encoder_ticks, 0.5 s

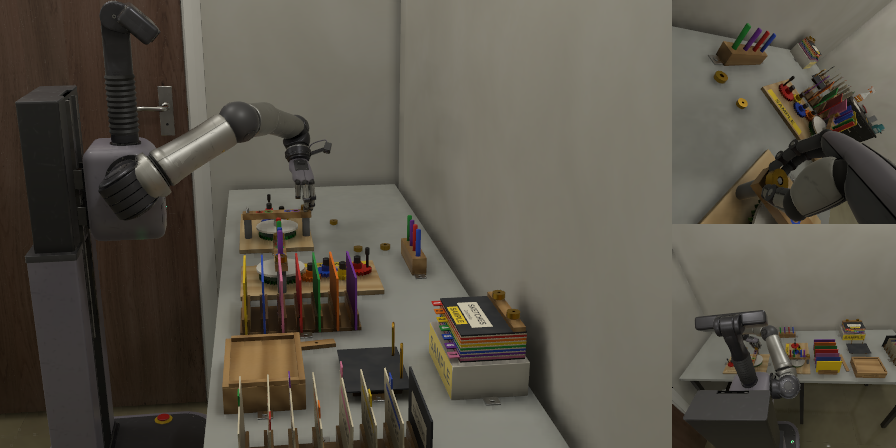R joints 121 -15 59 64 118 106 -29, 468 90 90, 0 0 -100, 6 -100 0, 15, tips 13 26 104, 21 50 104, 6 56 106, -8 36 47. Torso joints 600. Base. Camera 295 -1843 655, 12 95 -30, 99 -13 -1
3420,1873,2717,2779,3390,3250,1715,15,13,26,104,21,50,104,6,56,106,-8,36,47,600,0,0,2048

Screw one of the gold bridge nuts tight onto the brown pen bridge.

3426,1879,2720,2802,3384,3240,1711,1,15,28,103,20,49,104,5,54,105,-8,36,46,600,0,0,2048
